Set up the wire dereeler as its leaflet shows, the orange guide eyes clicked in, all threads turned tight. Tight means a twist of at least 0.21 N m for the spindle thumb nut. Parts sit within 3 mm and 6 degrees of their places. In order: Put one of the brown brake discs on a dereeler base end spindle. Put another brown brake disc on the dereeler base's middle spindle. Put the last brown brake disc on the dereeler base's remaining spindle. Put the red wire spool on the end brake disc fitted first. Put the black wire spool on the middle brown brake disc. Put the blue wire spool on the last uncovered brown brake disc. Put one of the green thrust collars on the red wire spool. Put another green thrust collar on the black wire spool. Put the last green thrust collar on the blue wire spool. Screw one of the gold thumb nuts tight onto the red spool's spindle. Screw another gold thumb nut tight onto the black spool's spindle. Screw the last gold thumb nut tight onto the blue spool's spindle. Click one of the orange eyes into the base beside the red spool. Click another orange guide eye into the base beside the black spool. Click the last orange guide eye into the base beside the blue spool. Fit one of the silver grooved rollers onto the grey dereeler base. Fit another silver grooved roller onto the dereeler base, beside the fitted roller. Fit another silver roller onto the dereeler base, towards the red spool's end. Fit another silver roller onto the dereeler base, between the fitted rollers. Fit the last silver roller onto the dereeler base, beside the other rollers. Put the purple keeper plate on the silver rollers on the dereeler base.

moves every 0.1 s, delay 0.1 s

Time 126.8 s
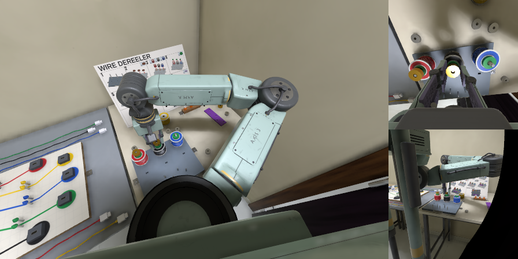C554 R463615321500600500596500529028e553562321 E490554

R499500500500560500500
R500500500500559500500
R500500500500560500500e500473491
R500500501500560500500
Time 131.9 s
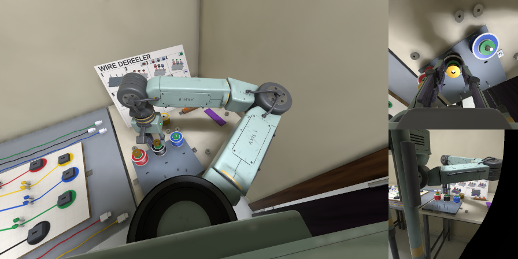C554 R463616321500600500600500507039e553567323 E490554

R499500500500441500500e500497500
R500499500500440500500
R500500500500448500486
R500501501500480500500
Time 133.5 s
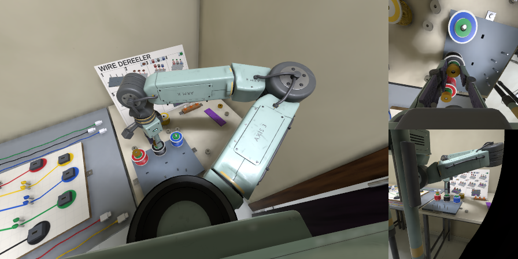C554 R463616321500600500561500421027e553550318 E490554

R500500500500560500500e499497499
R500500500499559500500e500503501
R500500500500559500500e499498500
R500500500500559500500e500500500
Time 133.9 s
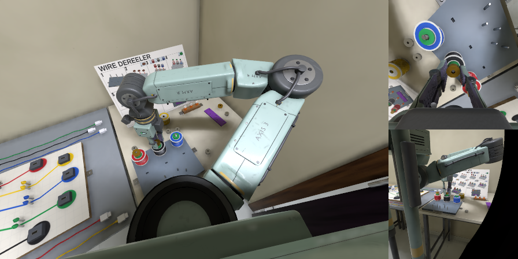C554 R463616321500600500477500403027e553547317 E490554

R500500500500559500500e500498499
R500500500500560500500e500503501
R500500500500560500500e500500500
R500500500500558500500e500503501
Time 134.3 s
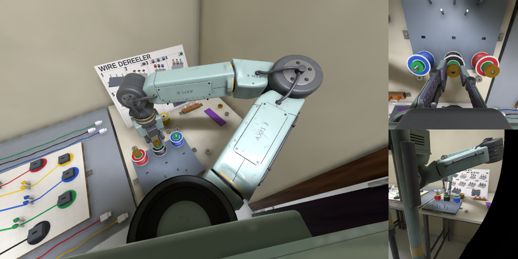C554 R463616321500600500410500457027e553547317 E490554

R500500500500559500500e499499500
R500500500500560500500e499499500
R500500500500560500500e500497499
R500500500500560500500
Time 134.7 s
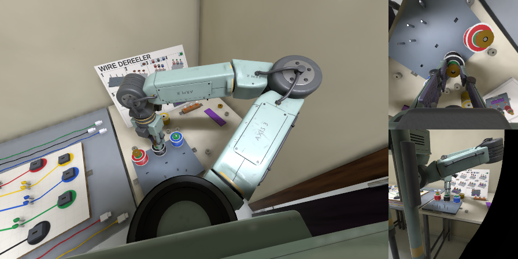C554 R463616321500600500409500541027e553547317 E490554

R500500500500555500500e498483494
R500500500500535500500
hold
R500500500500502500500
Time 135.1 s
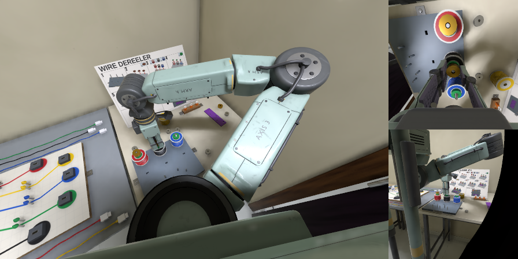C554 R463616321500600500460500592027e552542315 E490554

hold
hold
R500500500500484500511
R500500500499467500500
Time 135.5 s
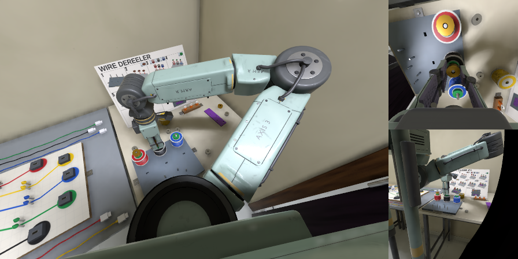C554 R463616321500600500460500592027e552542315 E490554

R500500500499454500500
R500500500500446500500
R500500500501441500500e502525508
R500500500500442500500
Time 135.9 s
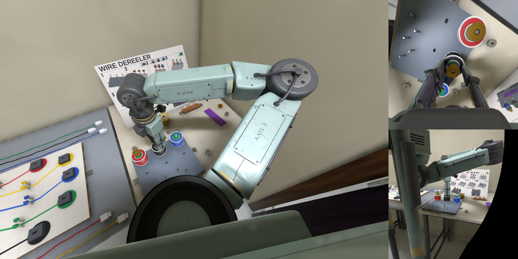C554 R463616321500600500410500543038e553549317 E490554

R500500500500440500500
R500500500500442500500
R500500500500442500500
R500500500500441500500e499522506
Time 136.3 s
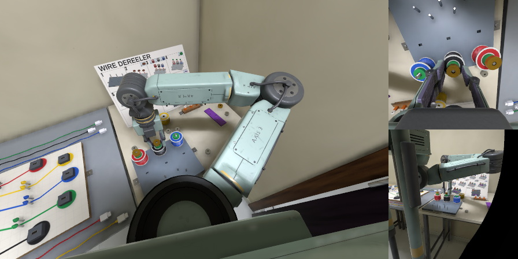C554 R463616321500600500410500457038e553558320 E490554

R500500500500441500500
R500501500500441500500
R500501500500440500500e499508502
R500500500500441500500e500499500
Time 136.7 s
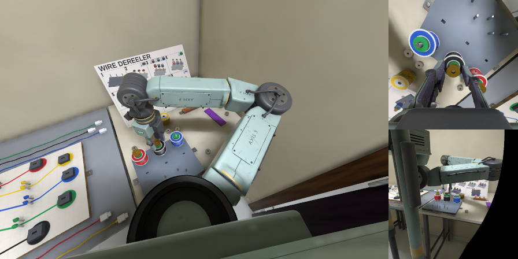C554 R463616321500600500476500403038e553567323 E490554

R500499500500442500500
R500500500500442500500e501500500
R500500500500441500500e501495499
R500500500500441500500
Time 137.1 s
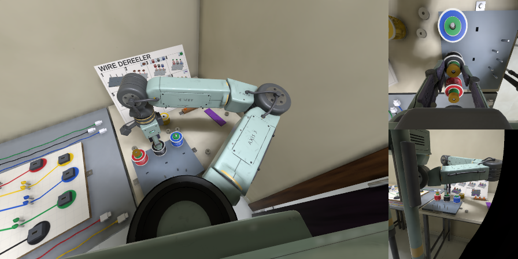C554 R463616321500600500559500419038e552568323 E490554

R500500500500440500500e500500500
R500500500500440500500e501496499
R500500500500440500500
R500500500500441500500e500500500
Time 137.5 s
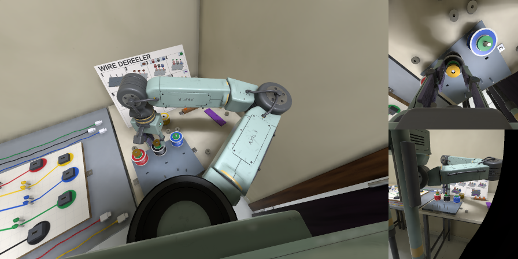C554 R463616321500600500600500495038e553567323 E490554

R500500500500442500500e502496499
R500500500500440500500
R500500500500441500500e499499500
R500500500500448500487e501496499
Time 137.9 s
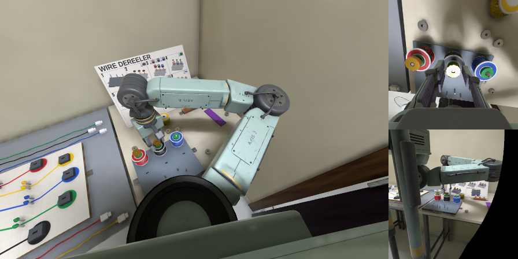C554 R463616321500600500568500574038e552569323 E490554

R501500500500480500500
R500500500500519500500
R500500500500544500500
R500500500500555500500
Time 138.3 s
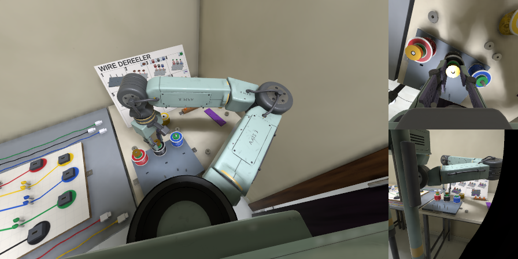C554 R463616321500600500560500580028e553567322 E490554

R500500499500558500500
R500500499500558500497e501478494
R500500499500560500500
R500500500499559500500
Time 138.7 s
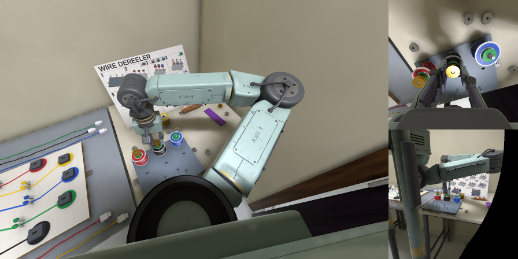C554 R463616321500600500600500507028e553558320 E490554

R500500500499560500500
R499500500500559500500
R499500500500560499500e498482495
R499500500500561499500e497492499
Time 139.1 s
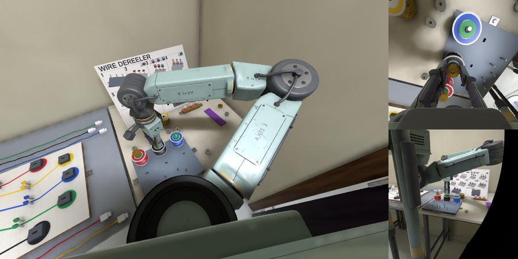C554 R463616321500600500568500427028e553549317 E490554

R499500500500559500500e500499500
R499500500500558500500e501501500
R500500501500559500500e501502500
R500500501500560500500e501502500
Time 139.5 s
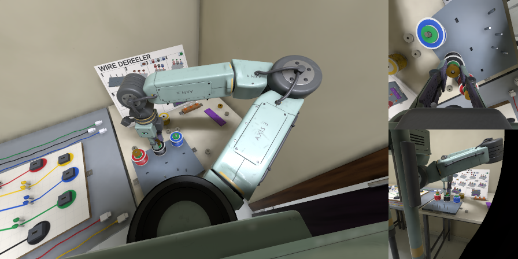C554 R463616321500600499487499401028e553547317 E490554

R500500501500559500500e499497499
R500500501500559500500e500501500
R500500501500560499500e499498500
R500500501500558499500e500503502
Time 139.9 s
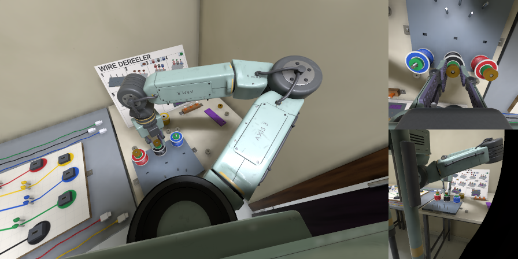C554 R463616321500600499415499447028e553547317 E490554

R500500501501560499500e499497500
R501500501501559500500e500500499
R501500500500560500500e500497498
R501500500500559500500e500503501
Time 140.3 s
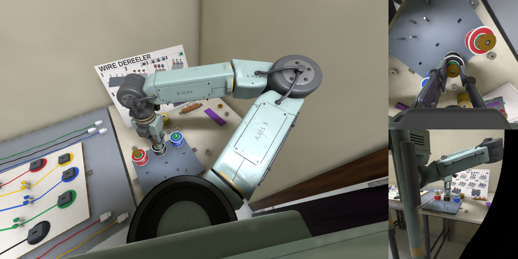C554 R463616321500600500405500532028e553547317 E490554

R501500500500560499500e499499500
R501500500500555499500
R501500500500535500500
R501500500500513500500
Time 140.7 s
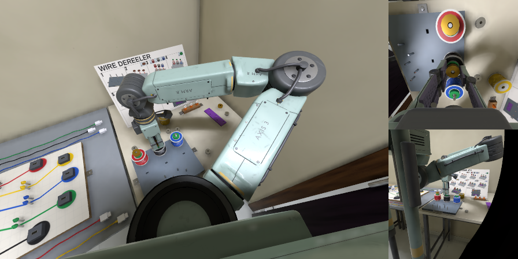C554 R463616321500600500459500591028e553545316 E490554

hold
hold
R501500500500484499510
R501500500500467499500
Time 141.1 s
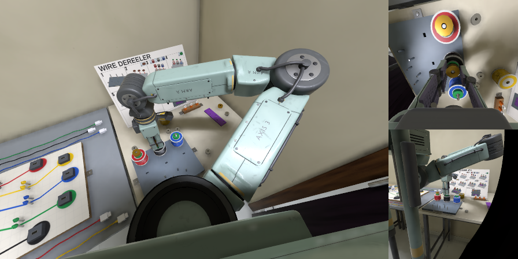C554 R463616321499600500462500592028e553543315 E490554

R500500500500453500500e502521508
R499500500500446500500
R499500500500442500500
R500500499500442500500
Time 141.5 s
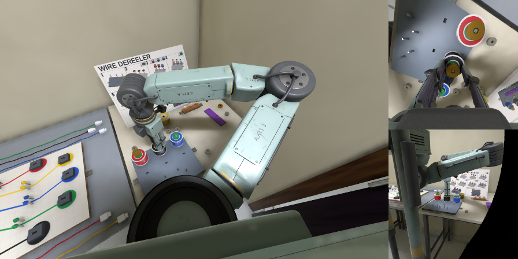C554 R463616321500600500411500545038e553551318 E490554

R500500500500442500500e500523507
R500500500500442500500
R500501500500442500500
R500500500500442500500
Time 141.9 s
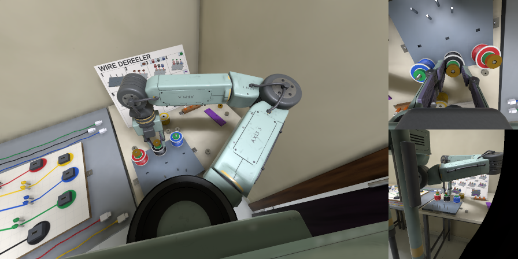C554 R463616321500600500408500461038e553560321 E490554

R500500500500442500500
R500500500500443500500e497520505
R500500500500441500500e499507502
R500500500500441500500e500499500
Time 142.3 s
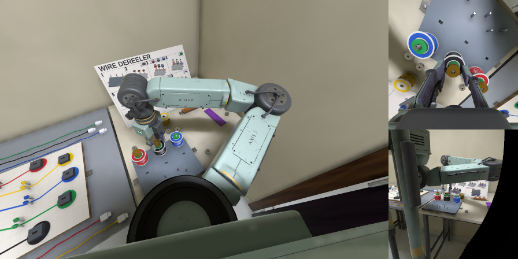C554 R463616321500600500470500405038e553568323 E490554

R500500500500442500500
R500500500500443500500e500500500
R500500500500443500500e501495499
R500500500500442500500
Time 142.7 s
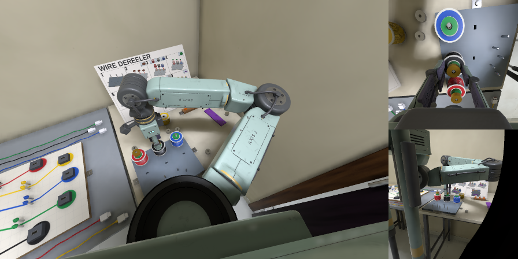C554 R463616321500600500553500415038e552568323 E490554

R500500500500441500500e500499500
R500500500500441500500e501495499
R500500500500442500500
R500500500500449500480e501496499
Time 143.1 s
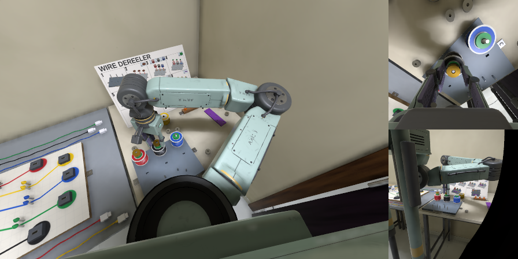C554 R463616321500600500599500485038e553567323 E490554

R500500500500480500500e503484496
R501500500500519500500
R500500500500543500500
R500500500500554500500
